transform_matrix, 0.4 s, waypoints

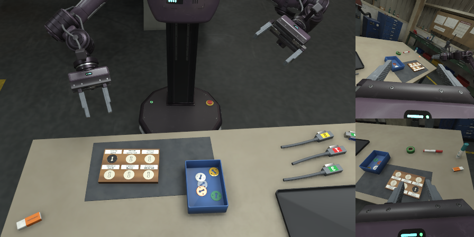R 627 -244 939, 76 28 -58, 37 -93 4, 51. L 456 265 1043, 70 -71 -7, -66 -68 32, 110. Camera 1166 -14 1529, -66 0 -75, -1 100 1
right matrix: 0.530 0.373 0.762 0.627 0.249 -0.927 0.281 -0.244 0.811 0.041 -0.584 0.939; gripper: 0.051
left matrix: 0.277 -0.657 0.701 0.456 0.178 -0.682 -0.710 0.265 0.944 0.321 -0.072 1.043; gripper: 0.110

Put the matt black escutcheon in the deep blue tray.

right matrix: 0.838 0.118 0.533 0.682 0.100 -0.993 0.062 -0.216 0.536 0.001 -0.844 0.821
left matrix: 0.275 -0.658 0.700 0.456 0.178 -0.681 -0.710 0.266 0.945 0.320 -0.070 1.043
